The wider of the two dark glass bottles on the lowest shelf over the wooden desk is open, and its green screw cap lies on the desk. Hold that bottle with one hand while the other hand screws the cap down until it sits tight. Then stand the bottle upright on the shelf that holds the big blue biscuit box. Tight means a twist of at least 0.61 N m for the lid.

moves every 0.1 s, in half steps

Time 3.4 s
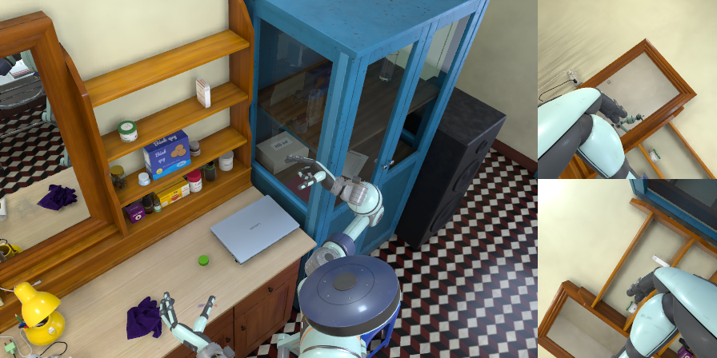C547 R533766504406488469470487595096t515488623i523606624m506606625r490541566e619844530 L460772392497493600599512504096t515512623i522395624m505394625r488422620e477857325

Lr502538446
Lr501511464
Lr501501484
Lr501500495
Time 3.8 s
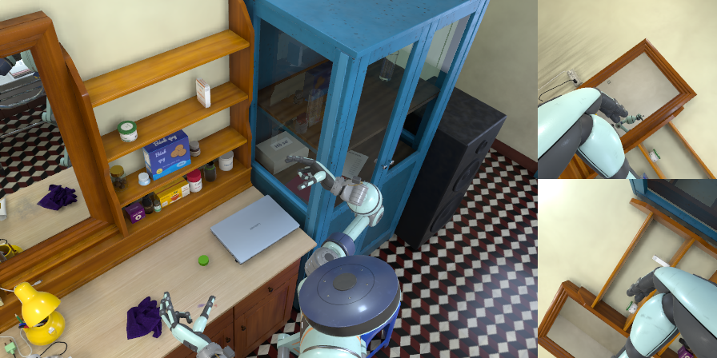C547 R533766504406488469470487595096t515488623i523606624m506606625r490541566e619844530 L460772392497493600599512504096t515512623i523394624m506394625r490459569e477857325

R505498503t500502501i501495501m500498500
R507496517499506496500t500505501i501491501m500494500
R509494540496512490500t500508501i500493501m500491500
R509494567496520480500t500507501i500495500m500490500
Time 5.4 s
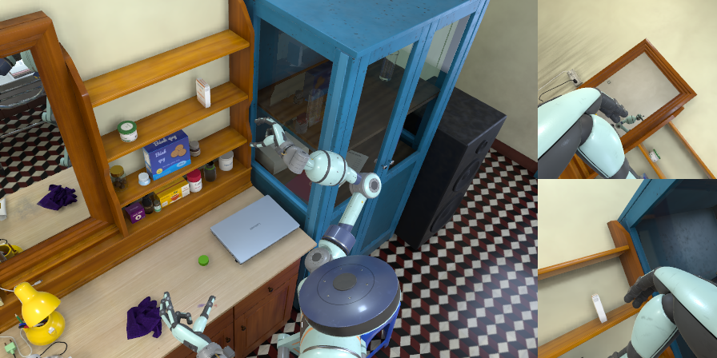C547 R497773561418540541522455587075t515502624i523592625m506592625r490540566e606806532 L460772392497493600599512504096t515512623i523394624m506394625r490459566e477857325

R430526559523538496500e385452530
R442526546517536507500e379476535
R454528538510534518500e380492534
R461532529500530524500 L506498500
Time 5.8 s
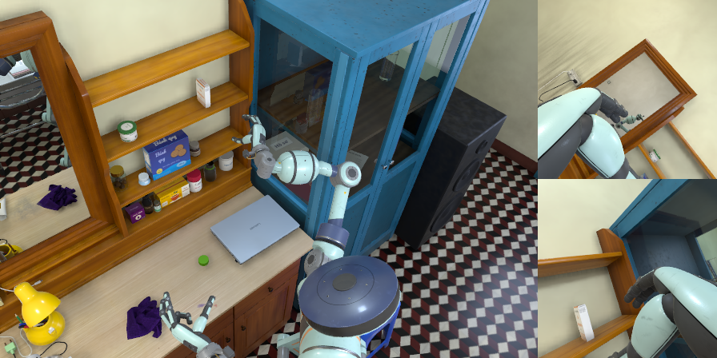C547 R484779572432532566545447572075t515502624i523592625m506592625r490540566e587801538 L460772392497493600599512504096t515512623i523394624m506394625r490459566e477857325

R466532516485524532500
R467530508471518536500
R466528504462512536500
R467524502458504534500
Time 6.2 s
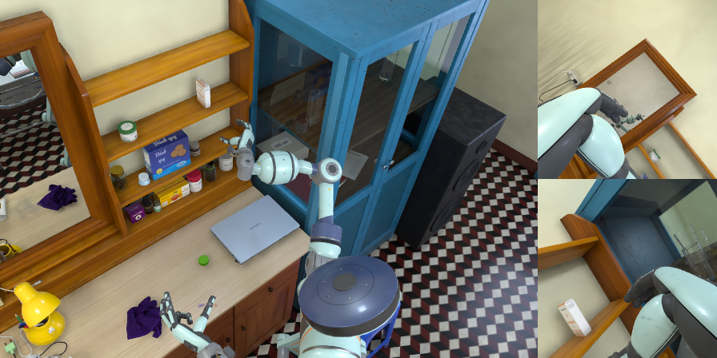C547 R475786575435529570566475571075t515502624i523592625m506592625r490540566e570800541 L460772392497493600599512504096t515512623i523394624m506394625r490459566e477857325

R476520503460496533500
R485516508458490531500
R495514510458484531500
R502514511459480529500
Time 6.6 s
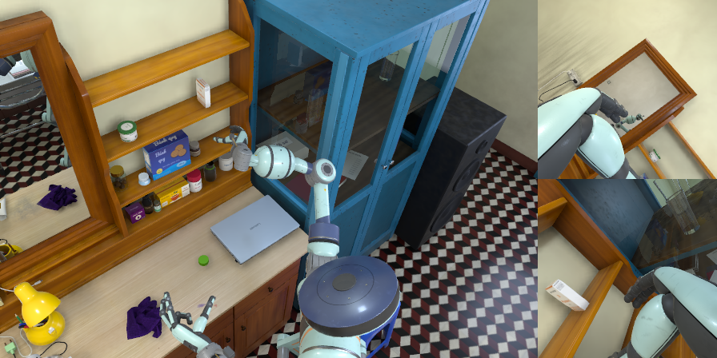C547 R470790576424532556563515576075t515502624i523592625m506592625r490540566e567805542 L460772392497493600599512504096t515512623i523394624m506394625r490459566e477857325

R508516515462474526500
R520524522467472524500
R539540535479474516500
R544562538491480505500
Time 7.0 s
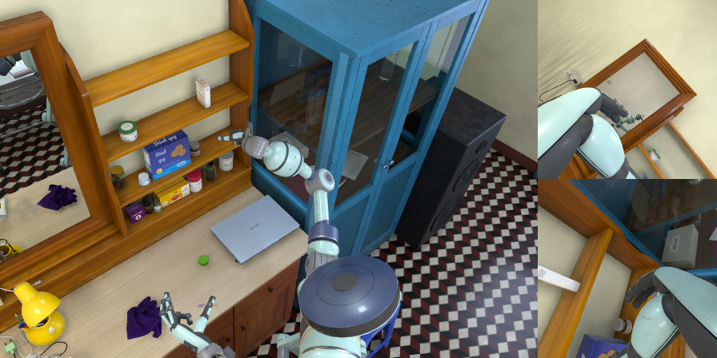C547 R473796580410529532543543580075t515502624i523592625m506592625r490540566e568826548 L460772392497493600599512504096t515512623i523394624m506394625r490459566e477857325

R529586533506488495500
R513598526515498490500
R503600524519504488500e490592485
R500600524519506491500e505578482
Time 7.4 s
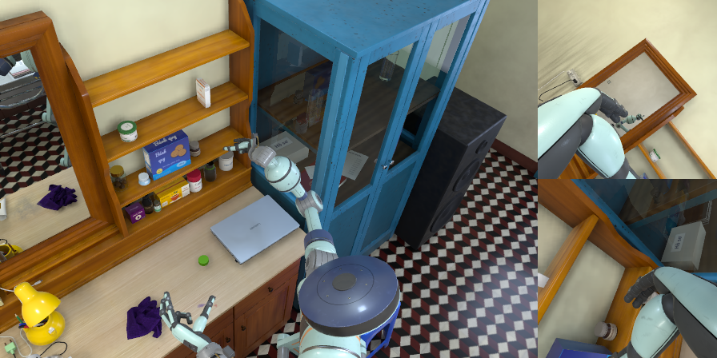C547 R476816587410532531541535584075t515502624i523592625m506592625r490540566e562856546 L460772392497493600599512504096t515512623i523394624m506394625r490459566e477857325

R500600527517508495500e504576478
R498602531517510495500e502572475
R495602531516510494500e507560475
R494600527516512494500e511548477
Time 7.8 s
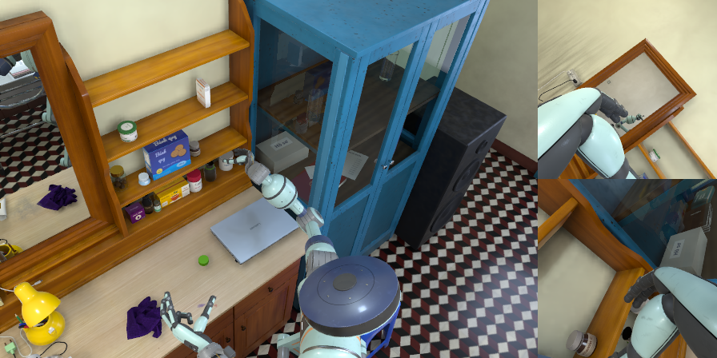C547 R476838594414531541548522585075t515502624i523592625m506592625r490540566e565875540 L460772392497493600599512504096t515512623i523394624m506394625r490459566e477857325

R499600523513512494500e511538479
R500602521512514492500e505532482
R500602521513516491500e498528483
R500600521512516489500e490522485
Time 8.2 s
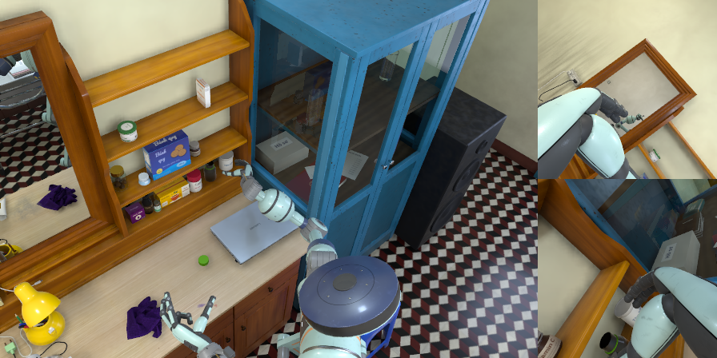C547 R475860599421531553558510581075t515502624i523592625m506592625r490540566e569884534 L460772392497493600599512504096t515512623i523394624m506394625r490459566e477857325

R500602518509518486500e479518489
R490590522508516488500e462512493
R471568536505510493500e438502499
R461542543500506497500e428492503
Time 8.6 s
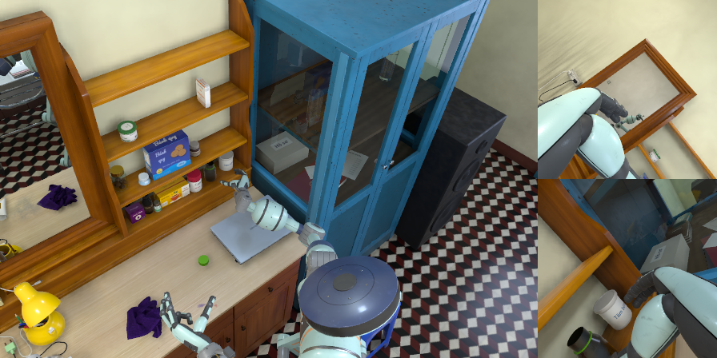C547 R471879606430534563567500575075t515502624i523592625m506592625r490540566e565887532 L460772392497493600599512504096t515512623i523394624m506394625r490459566e477857325

R468522533
R480508520500500500500
R495502507
hold
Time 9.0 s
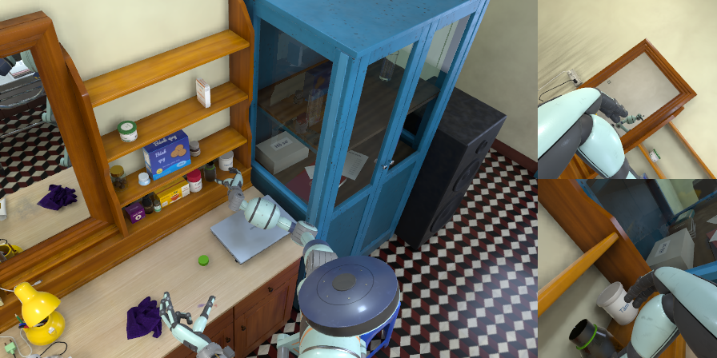C547 R466883611430534563567500574075t515502624i523592625m506592625r490540566e559886533 L460772392497493600599512504096t515512623i523394624m506394625r490459566e477857325

hold
hold
hold
hold
R507498499
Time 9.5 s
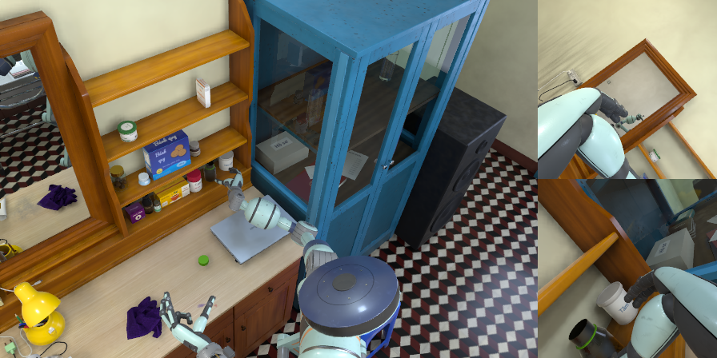C547 R466883611430534563567500574075t515502624i523592625m506592625r490540566e559886533 L460772392497493600599512504096t515512623i523394624m506394625r490459566e477857325

hold
hold
hold
R497506505
R485516513
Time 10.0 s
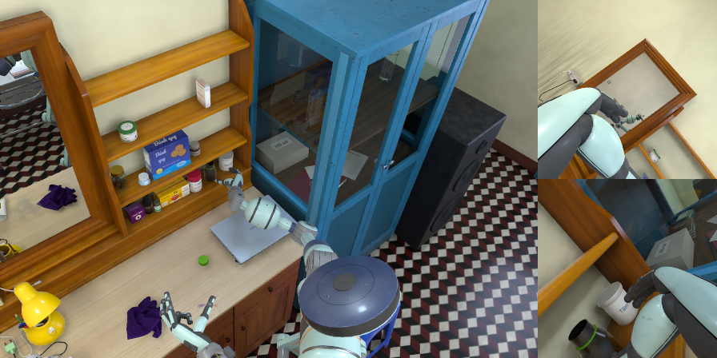C547 R465883611430534563567500574075t515502624i523592625m506592625r490540566e558886533 L460772392497493600599512504096t515512623i523394624m506394625r490459566e477857325

R469526525
R455532537
R452532542
R455528543 L503498500
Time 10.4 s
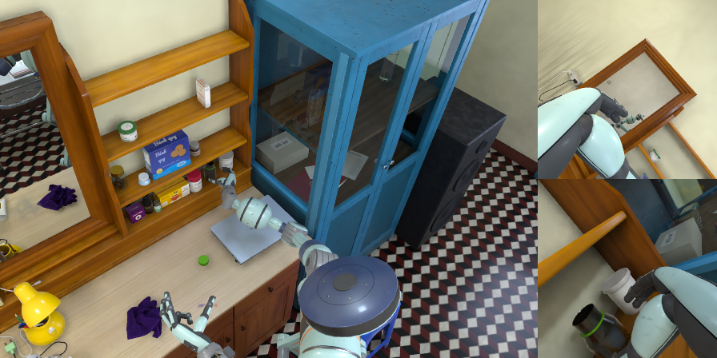C547 R456890619430534563567500574075t515502624i523592625m506592625r490540566e546885531 L460772392497493600599512504096t515512623i523394624m506394625r490459566e477857325

R464518537
R473514527
R485508516
R494504508
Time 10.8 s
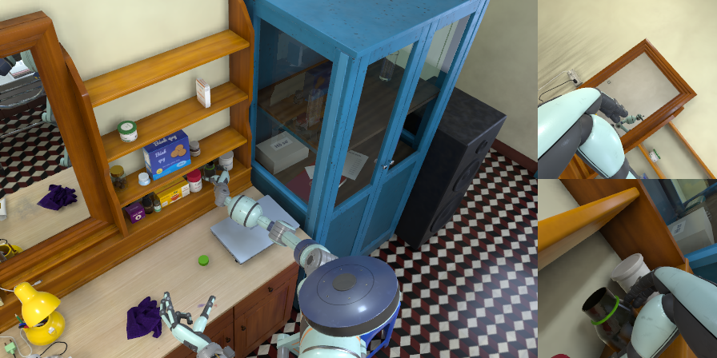C547 R448894625430534563567500574075t515502624i523592625m506592625r490540566e534881530 L460772392497493600599512504096t515512623i523394624m506394625r490459566e477857325

hold
R506500498
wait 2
Rt500505500i500496500m500497500
Rt500506500i500494500m500495500
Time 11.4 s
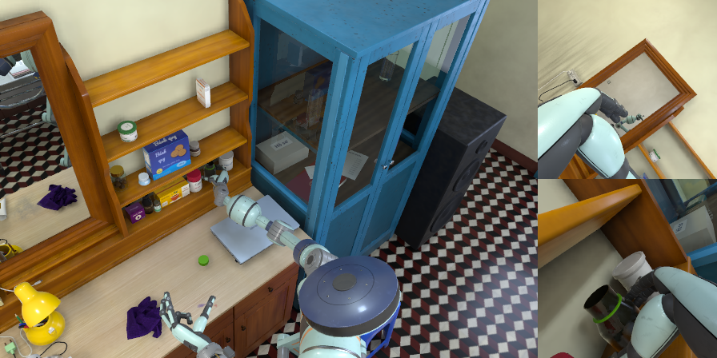C547 R448894626430534563567500574074t515502624i523591625m506592625r490540566e533880529 L460772392497493600599512504096t515512623i523394624m506394625r490459566e477857325

Rt500506500i500494500m500495500
Rt500505500i500494500m500495500
Rt500505500i500494500m500495500
Rt500505500i500494500m500495500
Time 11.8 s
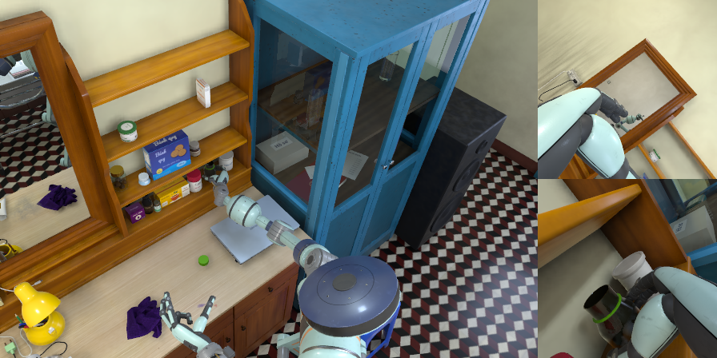C547 R448894626430534563567500574060t515510624i523583625m506585625r490540566e533880529 L460772392497493600599512504096t515512623i523394624m506394625r490459566e477857325

Rt500505500i501500500m500495500
Rt500504500i500501500m500495500
Rt500499500m500498500
Rt500512499i499493500m500494499r500500498
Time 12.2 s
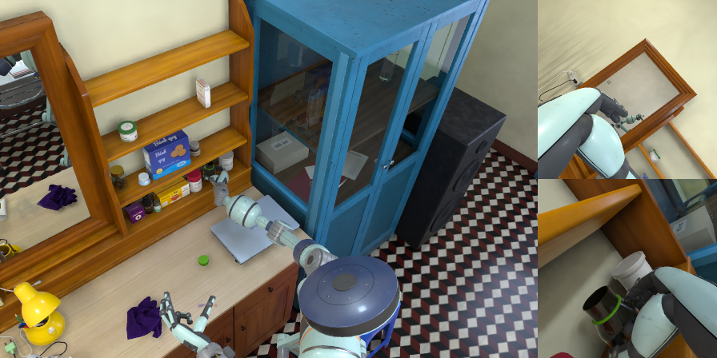C547 R448894626430534563567500574055t515512624i524583625m506582626r490540566e533880529 L460772392497493600599512504096t515512623i523394624m506394625r490459566e477857325

Rt501526496i499486499m500488497r500500497
Rt503537491i499481497m500483495
Ri499483497r500500497
Rt503536490i499481497m500481495r500500497
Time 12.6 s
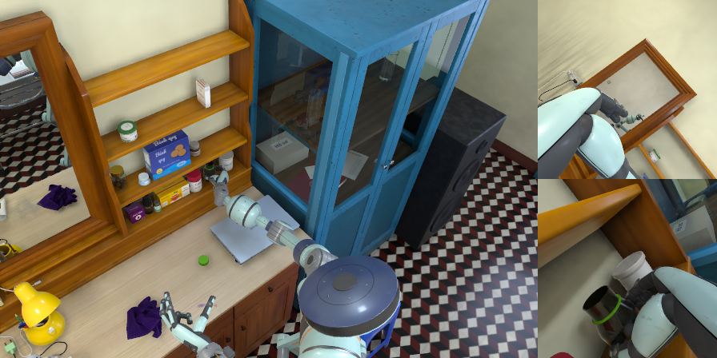C547 R448894626430534563567500574050t515515624i524580625m506581625r490540563e533880529 L460772392497493600599512504096t515512623i523394624m506394625r490459566e477857325

hold
Rm499481495r500500497
hold
hold
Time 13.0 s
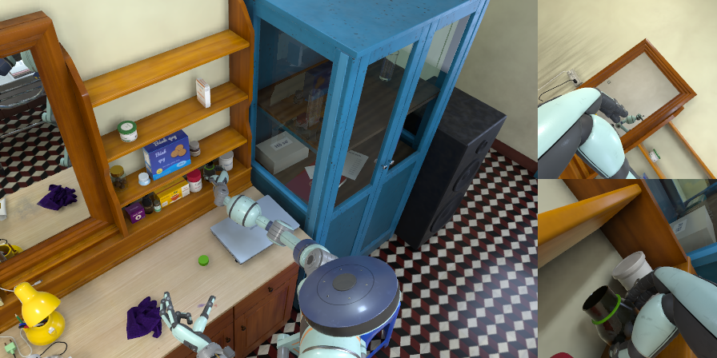C547 R448894626430534563567500574050t515515625i524580625m506580625r490540559e533880529 L460772392497493600599512504096t515512623i523394624m506394625r490459566e477857325

R506498498r500501497
R504496499
hold
Rr500501499
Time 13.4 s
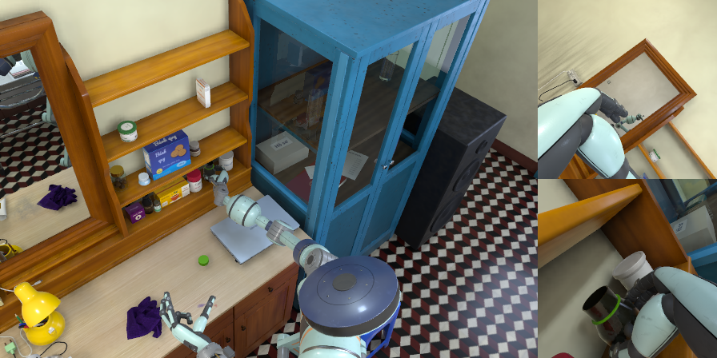C547 R447894626430534563567500574050t515515625i524580625m506580625r490541557e533880529 L460772392497493600599512504096t515512623i523394624m506394625r490459566e477857325

hold
hold
R507488496 L503508503t500497501i501506501m500503500
R510482494 L499520508497502500500t500495501i501508501m500505500
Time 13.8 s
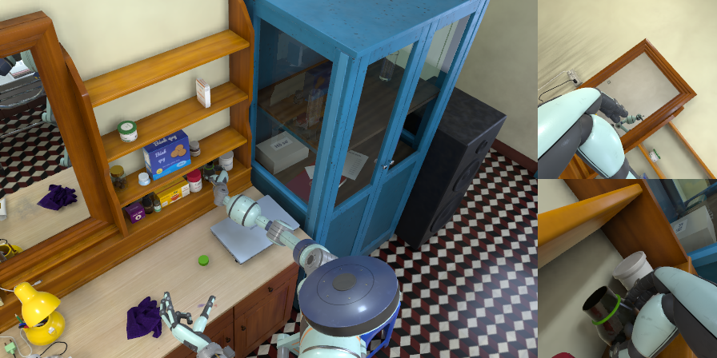C547 R447893626430534563567500574050t515515625i524579625m506580625r490542556e533880529 L460773392497493600599512504096t515512623i523396625m506394625r490459566e477858325

R530482476 L498536515494504500500i500507501m500505500
R551484455e552524507 L494550521493506501500t500496501i500504500m500505500
R565490440e570528507 L493560525493508501500t500495500m500505500
R568494432t503539489i498479496m500479495r500501499 L493568528491508502500t500488502i500505501m500505501
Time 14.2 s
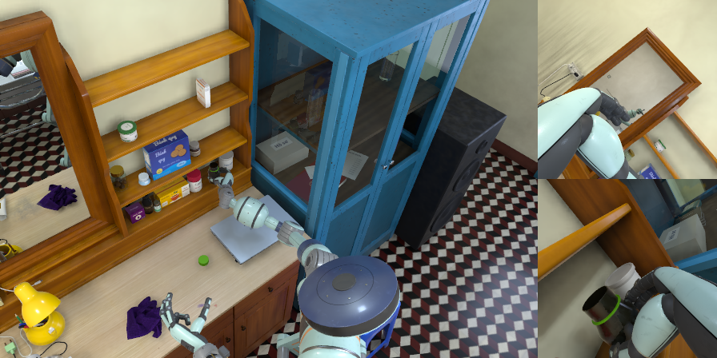C547 R456891618430534563567500574050t515515625i524579625m506580625r490542556e547884532 L458784397501498600599512499088t515506625i524404625m506401625r490459566e480866325

R553502421500496500500 L491572529490508501500t499500500i500499500m500501500
R530506410500490500500e545528484 L488572529492508499500t499500500i499500500m500501500
R502512402500486500500e521526481 L487572530492508499500t501482500i499509500m500510499r500500498
R478514402500484500500e496526477 L488572532490508501500t500502500i500499500m501500500r499500500
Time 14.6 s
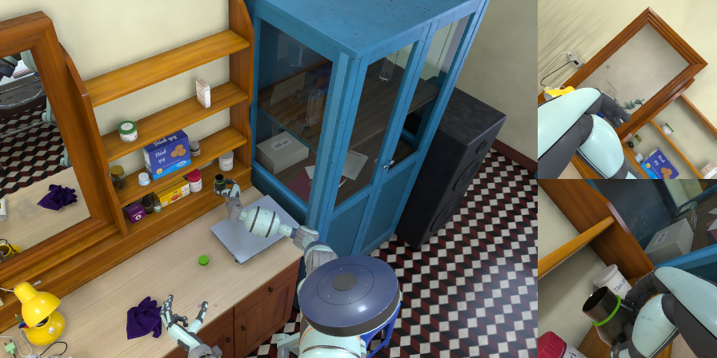C547 R462892599426534558562500578050t514515625i524579625m507580625r490543555e561890530 L455800403507504600599512492077t515498625i523407626m506406625r490459566e485878326

R462518403500482500500e479528476 L488572529490508501500t500504499r500500501
R458518404500480500500e476526476 L488572529490508501500m500495500
R462518403500478500500e476524476 L488572529490508501500
R465516400501478501500e477524475 L488572532490508501500
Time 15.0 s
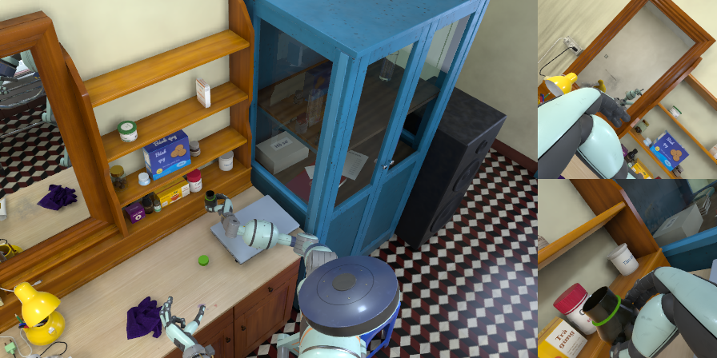C547 R453896578419535547550500587050t514515625i524579625m507580625r490543555e561896525 L452817410513512598598512485083t515502625i523404626m506404625r490459566e491887327

R469516402499480501500e477524475 L490572531492508499500
R473518401499480501500e477524475 L490572531492508499500
R478518399500478500500e482522473 L490572531490508501500
R482520398500478500500e483522472 L490570531490508501500
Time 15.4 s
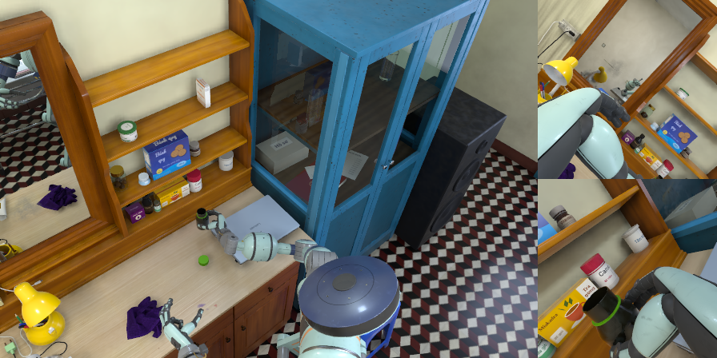C547 R446900555412534534536500593050t514515625i524579625m507580625r490543555e561900520 L449833417520518596597511478083t515502624i524404626m506404625r490459566e496894328

R485518398500478500500e483522472 L490570531490508501500
R489518397500478500500e486522472 L490572531490506501500
R495518398500478500500e489520472 L488572529490506501500
R498520395500478500500e492520473 L487572530490508501500
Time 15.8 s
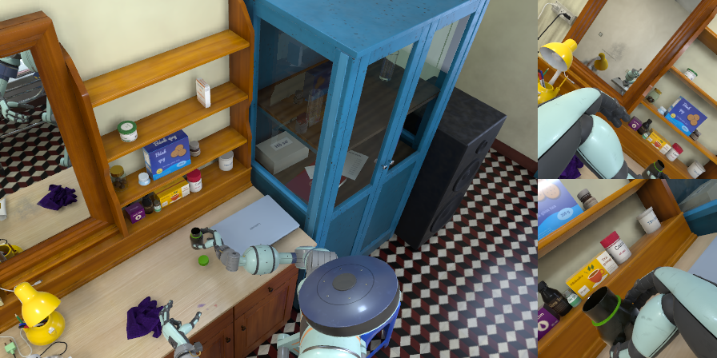C547 R443905532408535519521500598050t514515625i524579625m507580625r490543555e562904515 L446850424525526593596509472084t515502624i524404626m506404625r490459566e500898329

R503520398500478500500e495520473 L488570532492508499500
R508520397499476501500e497520473 L488572532492508499500
R513520397499476501500e502518475 L490572531490508501500
R517522399500476500500e503516476 L490570531490508501500
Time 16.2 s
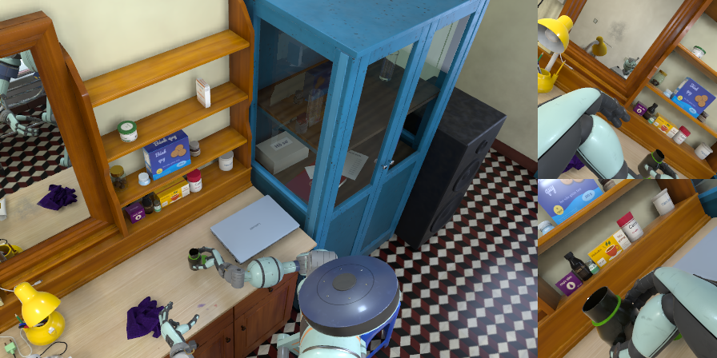C547 R444909509406534503504501600050t514515625i524579625m507580625r490543555e565908510 L443866430531532590594507465084t515502624i524404626m506404625r490459566e502900332

R522524401500476500500e507516478 L490570531490506501500
R527526401500476500500e510514478 L490572531490506501500
R530528404500474500500e511512479 L490572531490508501500
R531530408500476500500e512512481 L488570532490508501500e483490526
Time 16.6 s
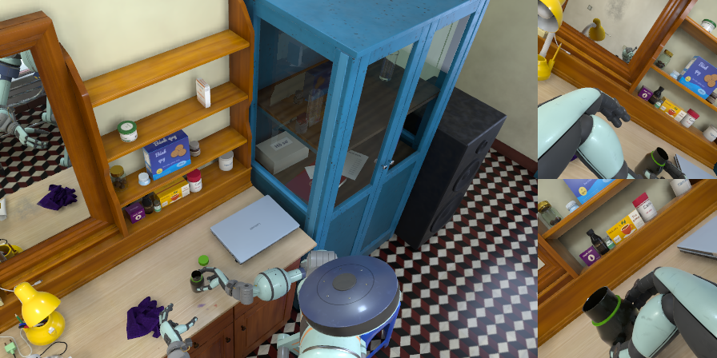C547 R449915487407535486486501599050t514515625i524579625m507580625r490543555e570911506 L440882437536538585591505460084t515502624i524404626m506404625r490459566e502901336

R527534431500482500500e505510482 L488572532490508501500e476482518
R517536459500488500500e500508484 L487572530490506501500e479484524
R508534482e495508488 L488568529490506501500
R504528496e491506490 L491564529490506501500
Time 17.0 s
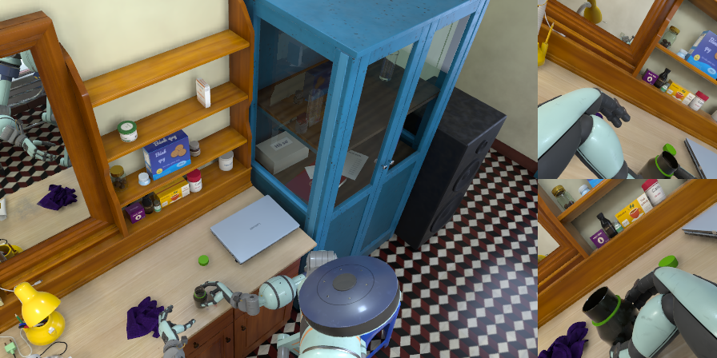C547 R452923476409535478476501597050t514515625i524579625m507580625r490543555e574912504 L437899444541544580589502454084t515502624i524404626m506404625r490459566e499900340

R504516502e486504493 L494548521493504501500
R504508502 L498528513496504501500
R503506500500500500500 L500516506
hold
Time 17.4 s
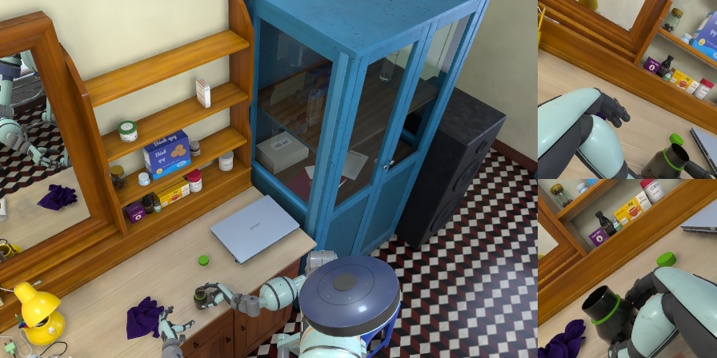C547 R452925476409534477476500597050t516514625i524579625m507580625r490543555e574912503 L435907447543547577587500451084t515502624i524404626m506404625r490459566e498899344

hold
hold
hold
Rt501540488i498478496
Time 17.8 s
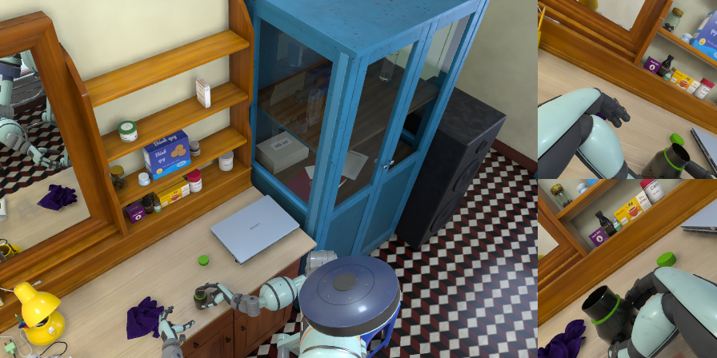C547 R452925476409534477476500597050t516514625i524579625m507580625r490543555e575912503 L435907447543547577587500451084t515502624i524404626m506404625r490459566e498899344

L504496499
hold
hold
R503502500t500534491i498482497m499482496
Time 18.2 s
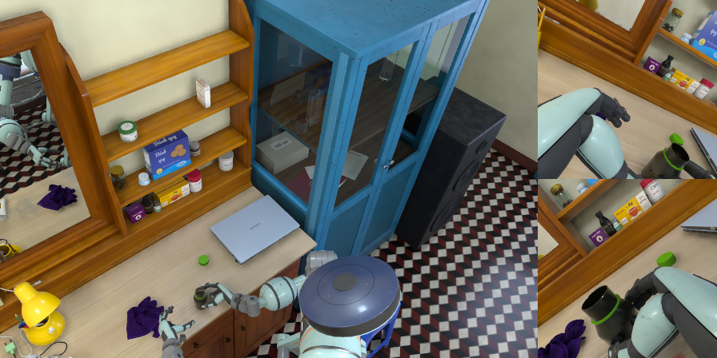C547 R452925476409534477476501597050t516514625i524579625m507580625r490543555e575912503 L435907447543547577587500451084t515502624i524404626m506404625r490459566e498899344

R503500500t500515498i499492499m499492499
R503498500t500499500i500501500m500499500
Rm500501500
Ri500501500
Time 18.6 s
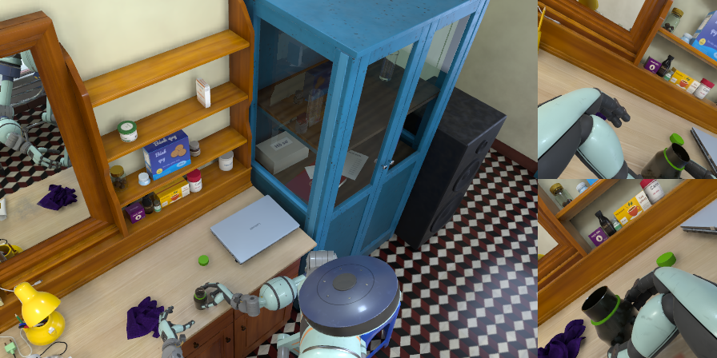C547 R452925476409534477476501597054t516512625i524580626m507581626r490543555e575912503 L435907447543547577587500451084t515502624i524404626m506404625r490459566e498899344

R503496500t500501500i500501500m500501500
R506482500503498497500t500499500i500502500m500502500
R510466502505498493500t500495500i500506500m500506500r500499502
R518442505507496486500t500492499i500508500m500509499r500498506e474484531
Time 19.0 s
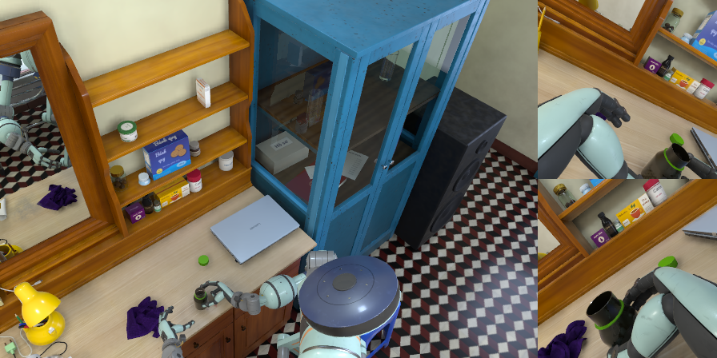C547 R453921476410537477475500597058t516510625i524583626m507584626r490543556e574911505 L435907447543547577587500451084t515502624i524404626m506404625r490459566e498899344

R522424510510492481500t499491500i500510500m500510500r500498508e463476546
R517424519513490475500t499492500i500509500m499509500r500498506e454468554
R510438529515490471500i500505500m499505500r500499505e446462556
R502456538516488470500t500498500i499501500m500501500
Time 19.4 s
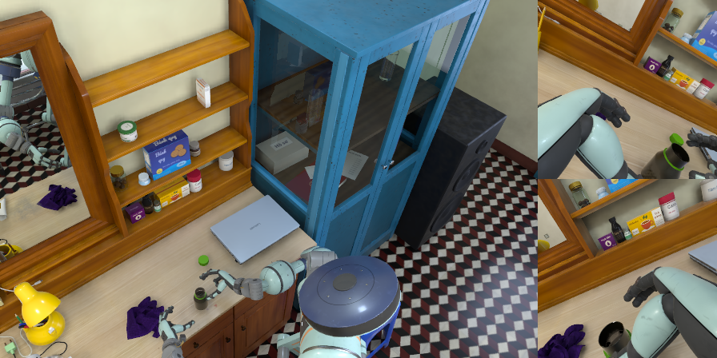C547 R457907480419554476469496595080t515500625i524594626m506595626r490540564e568903517 L435906447543547577587500451084t515502624i524404626m506404625r490459566e498899344

R496470544516488467500m500498500 L504498502
R493480546516488467500r500500501 L508504509
R491486548516488470500t500501500i500499500 L513512521
R490492552516488470500 L522524537
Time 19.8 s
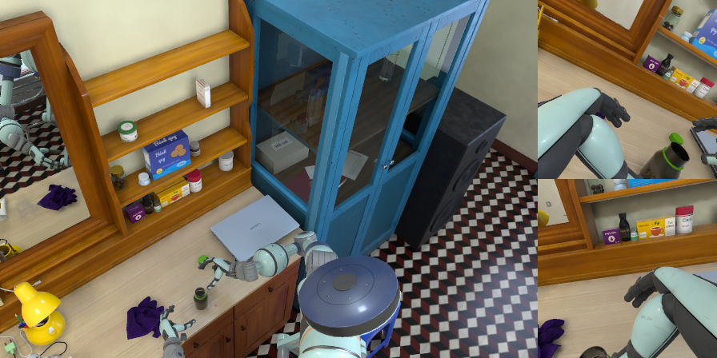C547 R455903490437574477459493591079t515500625i523594626m506593626r490540566e561892528 L436908449543547577587500451084t515502624i524404626m506404625r490459566e499900345

R488496553515490468500e454456530 L527532551
R487498554515490468500 L532538560
R487500554515488468500 L530538559
R487506557515488468500 L531536556
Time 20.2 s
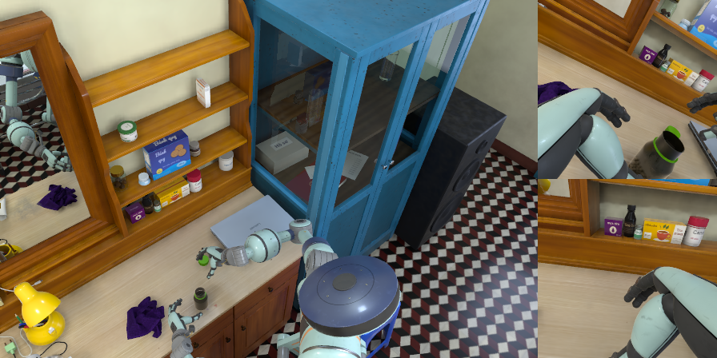C547 R453904502458589482449493586078t515500625i523593626m506593626r490540566e554882535 L442916461543547577587500451084t515502624i524404626m506404625r490459566e502902354

R486510560516488470500 L529534551e499492544
R486518563516488470500 L526528544e488486529
R485522564516488470500 L522518534e483482523
R485526567516488470500 L518514527e482482519
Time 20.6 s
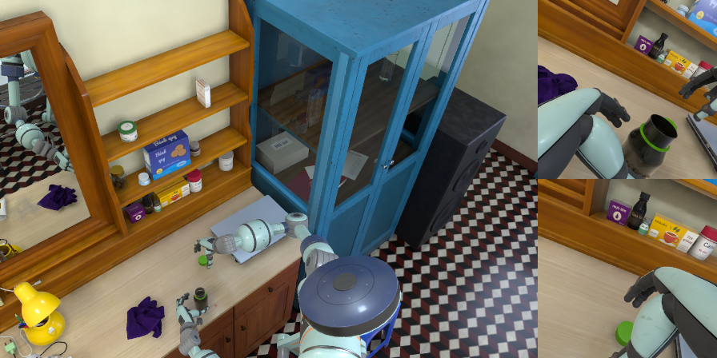C547 R450908515482598491440496580078t515500625i523593626m506593626r490540566e549876537 L447923471543547577587500451084t515502624i524404626m506404625r490459566e502902359

R486524566515490471500 L516510521e483482517
R490520549510492478500 L515508514e486486515
R494512532507494486500 L511502509e489486515
R499506517505498493500 L508500503e491490514
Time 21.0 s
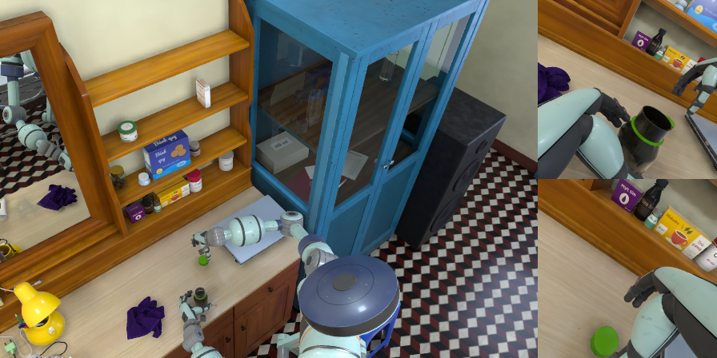C547 R447913527499600499435501576078t515500625i523593626m506593626r490540566e544874537 L449925475543547577587500451084t515502624i524404626m506404625r490459566e500899359

hold
hold
hold
R504510499t500501500i500499500m500499500 Lt500499500m500502500
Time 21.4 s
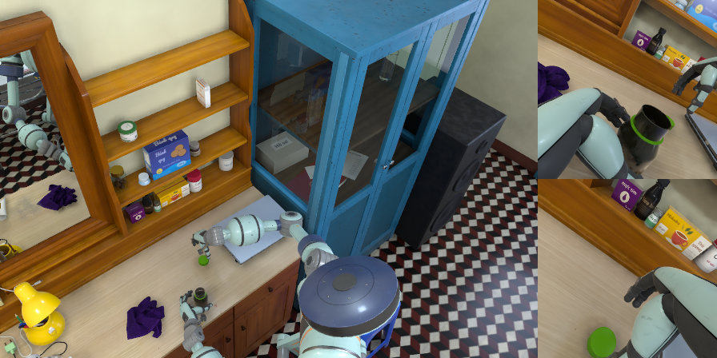C547 R447913527500600500435500576078t515500625i523593626m506593626r490540566e544874537 L449925475543547577587500451084t515502624i524404626m506404625r490459566e499899359

R504524499t500504500i500496500m500495500 Lt500496500i500503500m500505500
R506544498
R507560496t499500500i500501500m500500499 Lt500496500i500503500m500505500
R507564496t500511500i500495500m500495499r500500499 Lt500496500i500503500m500505500
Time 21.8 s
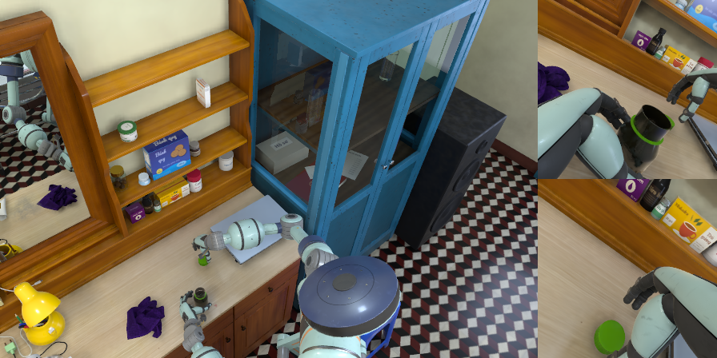C547 R447923527500600500435500576071t515503625i523590626m506589626r490540566e545878535 L449925475543547577587500451075t515498625i523407626m506409625r490459566e499899359

R506554500t500501500i500499500m500499500r500500501 Lt500496500i500503500m500505500
R506540500t500506500i500497500m500496500r500500499 Lt500496500i500503500m500505500
R504528499t500496500i500501500m500501501r500500501 Lt500496500i500503500m500505500
R503516500m500501500 Lt500496500i500503500m500505500
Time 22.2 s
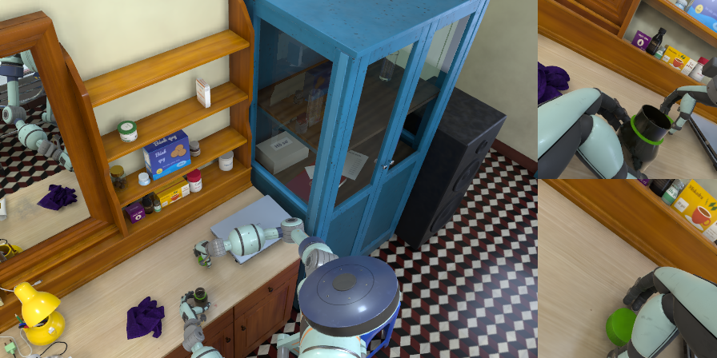C547 R448932526500600500435500576064t515508625i523588626m506587625r490540566e546881534 L449925475543547577587500451066t515494625i523410626m506415625r490459566e499899359

R503510500 Lt500496500i500503500m500505500
Lt500496500i500503500m500505500
Lt500496500i500503500m500505500
Lt500501500i500503500m500505500
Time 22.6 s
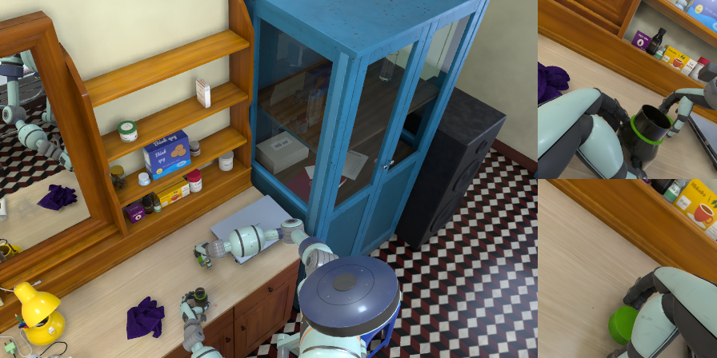C547 R448933526500600500435500576068t515505625i523589626m506588625r490540567e546882533 L449925475543547577587500451058t515490625i523414626m506420625r490459566e499899359

R503500500500500500500 Li500504500m501500500
Ri500499500m500498501 Li500504500
Rt500503500i500496500m500495501 Li500504500
Rm500495500 Li500504500
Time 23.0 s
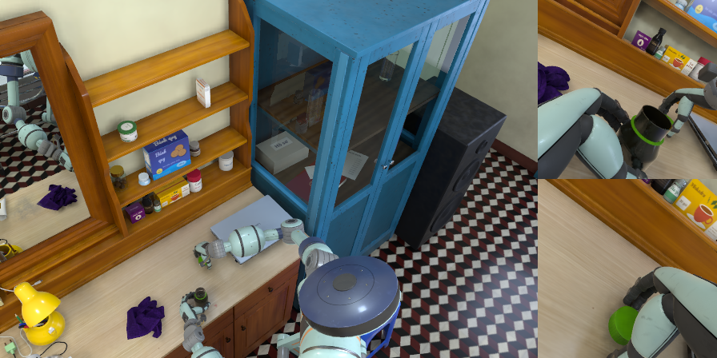C547 R448933526500600500435500576067t515505625i523587626m506587626r490540567e546882533 L449925475543547577587500451057t515492625i523419626m507420626r490459566e499899359

Ri500496500m500495500 Li500505500
Rt500503500i500496500m500495500 Li500505500
Rt500503500i500496500m500495500 Li500506500
Ri500496500m500495500 Lt501485499i500507499m499508498r500500498
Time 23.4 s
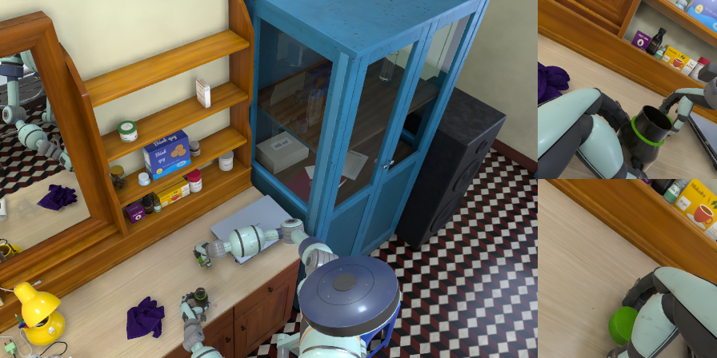C547 R447933526500600500435500576058t515509625i523582626m506582625r490540567e546882533 L449925475543547577587500451055t515492625i523423626m507420626r490459566e499899359

Rt500503500i500495500m500495500 Lt502468495i499514497m499515496r500500497
Rt500503500m500495500 Lt504455488i498520495m499520494
Rt500503500i500495500m500495500 Li498521494r500500497
Rt500504500i500495500m500495500 Lt504456487i498524494m499521494r500500497
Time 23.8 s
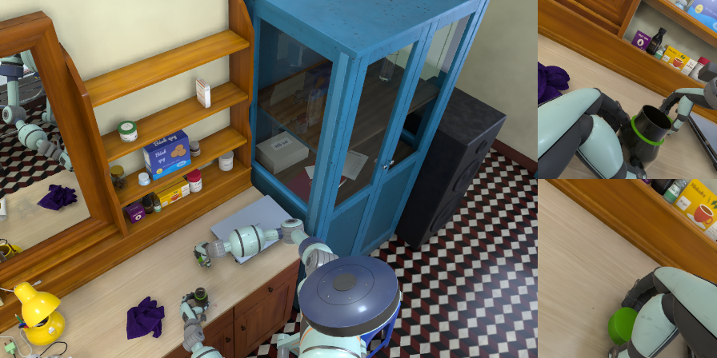C547 R447933526500600500435500576050t515512625i523579626m506576625r490540567e546882533 L449925475543547577587500451050t515488624i524424626m506423625r490459563e499899359

Ri500495500m500495500
Rt500504500i500494500m500495500 Lr500500497
Rt500505500i500494500m500495500
Rt500500499i500494500m500499500 Lm500521493r500500497
